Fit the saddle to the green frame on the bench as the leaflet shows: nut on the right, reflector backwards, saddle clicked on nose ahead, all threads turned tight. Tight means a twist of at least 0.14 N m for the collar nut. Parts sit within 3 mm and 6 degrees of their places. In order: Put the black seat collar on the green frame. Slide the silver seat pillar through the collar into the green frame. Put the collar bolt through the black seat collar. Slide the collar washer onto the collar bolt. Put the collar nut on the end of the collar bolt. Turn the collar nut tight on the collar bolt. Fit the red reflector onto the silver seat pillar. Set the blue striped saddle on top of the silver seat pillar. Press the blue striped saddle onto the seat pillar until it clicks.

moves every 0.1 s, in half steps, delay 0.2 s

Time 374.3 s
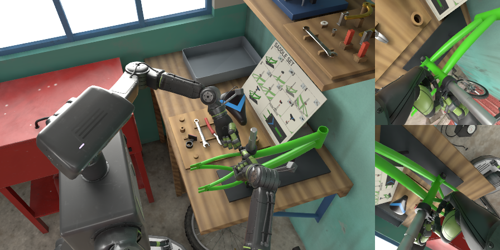C549 R536729411473513595505599488002t515535607i518558608m507545563r490542556l478542551e522716300 L533728417528511405472406481002t518466607i518442608m506456568r490458560l479460555e440693483

hold
R502498499496500512500
R502498499494500524500
R502498499494500517500
hold
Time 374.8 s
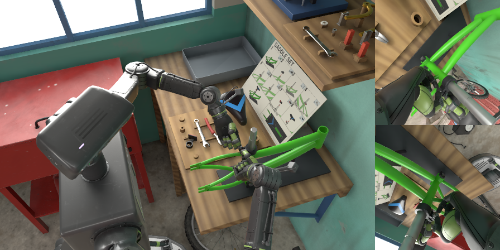C549 R536729411472513595497599486002t514535607i518558608m507545563r490542556l478542551e522716301 L533728417528511405472406481002t518466607i518442608m506456568r490458560l479460555e440693483

hold
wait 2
R502500499496502512500
R502500499494502524500
R502500499496500517500t509527479r499501500 Lt500499499i501504497r500500501
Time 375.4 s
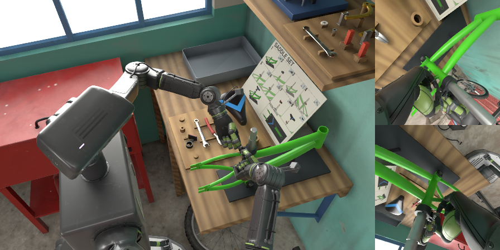C549 R536729411472513595493598484002t514535607i518558608m507545563r490542556l478542551e522715303 L533728417528511405472406481002t518466607i518442608m506456568r490458560l479460555e440693483

hold
R502500499499500503500
hold
R502500499
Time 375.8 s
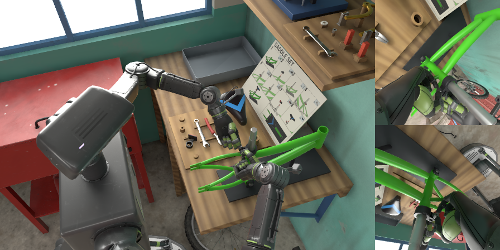C549 R536729411471513595484597482002t514535607i518558608m507545563r490543556l478542551e523715304 L533728417528511405472406481002t518466606i518442608m506456568r490458560l479460555e440693483

hold
hold
R502500499496500512500
R502500499493500522500
R502498499494502517500
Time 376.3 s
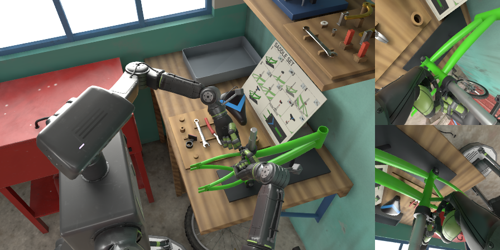C549 R536729411470513595482597481002t514534607i518558608m507545563r490543556l478542551e523715305 L533728417528511405472406481002t518466606i518442608m506456568r490458561l479460555e440693483

hold
Rt510527478i506476483
hold
hold
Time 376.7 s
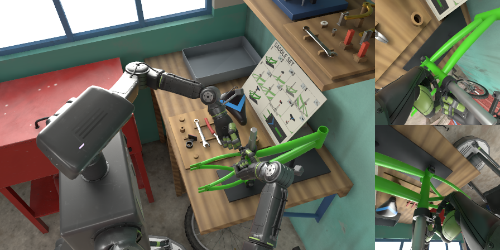C549 R535729411469513594472594478002t514535608i518558608m507545563r490543556l478542551e523715306 L533728417528511405472406481002t518466606i518442608m506456568r490458561l479460555e440693483

R499498498500500500500
hold
hold
hold
hold
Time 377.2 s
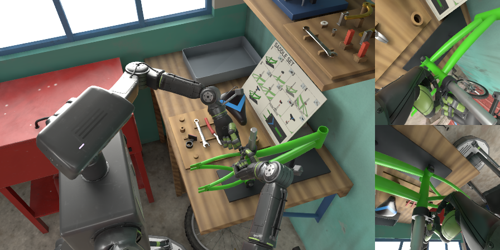C549 R534728411469512594472594478001t518535607i518557608m507545563r490543556l478542551e523715306 L533728417528511405472406481002t518466606i518442608m506456568r490458561l479460555e440693483

Rt505521486i504483489
Rt501507496i501494497
Rt500499500i500501500
Rt500496500i499503500
Rt501494500i499506500m500500501
Ri500506500m500499505r500498504l500499501
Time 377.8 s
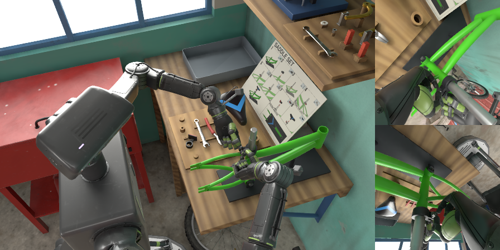C549 R535728411469513594472593478001t517534607i518557608m507545563r490543556l478542551e523715306 L533728417528511405472406481002t518466606i518442608m506456568r490458561l479460555e440693483

Rt500499500i499503500m500498507r500499504l501498505
Ri500501500m500498508r500498507l500498504
Rt500502499i500499499m500500506l501499506
Rm500500504r500499505
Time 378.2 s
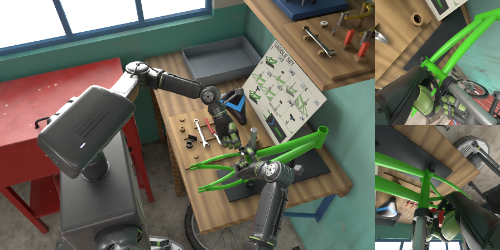C549 R535728411469513594472593478009t518529607i518564608m507544567r490541559l478541552e523715306 L533728417528511405472406481002t517466606i518442608m506456568r490458561l479460555e440693483

Ri500499500m500501503r500500502l501500504
Rr500500502
hold
hold
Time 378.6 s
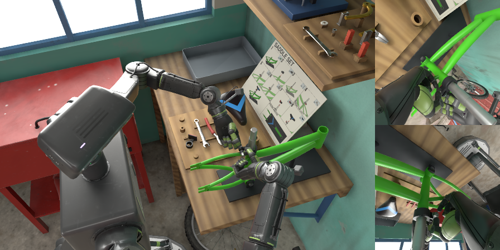C549 R535729411469513594472593478007t518531606i518563608m507544574r490540565l479539559e523715306 L533728417528511405472406481002t517466606i519442608m506456568r490458561l479460555e440693483

R502502499510500464500
R504504500520500430500
R501502497525500420500
R501500497522500425500
R497498499514500454500
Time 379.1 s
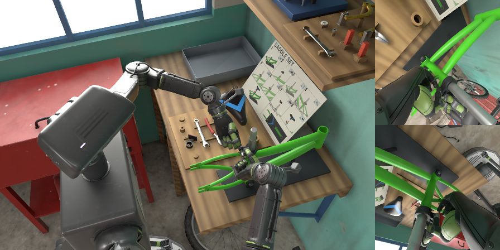C549 R536730411473514595505599487007t518531606i518563608m507544574r490540566l479539559e521717299 L533728417528511405472406481002t517466606i519442608m506456568r490458561l479460555e440693483

R497498499506500483500
hold
hold
hold
